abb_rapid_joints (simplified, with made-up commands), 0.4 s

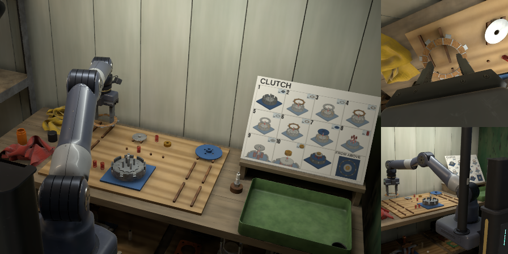R joints -18 67 30 0 83 20, 684 208 83, 1 0 -100, -3 -100 0, 59. Torso joints 448. Base. Camera -720 -532 938, 84 23 -49, 29 -95 6
MoveAbsJ [-18.4,66.5,29.9,0.0,82.7,19.9], v10, fine, tool0;
g_MoveTo 59.0;
Set_torso [447.9];
Set_base [0.0,0.0,0.0];

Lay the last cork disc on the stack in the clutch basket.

MoveAbsJ [-14.8,50.1,57.3,-0.1,71.5,22.2], v300, fine, tool0;
g_MoveTo 62.7;
Set_base [-0.1,0.1,0.0];
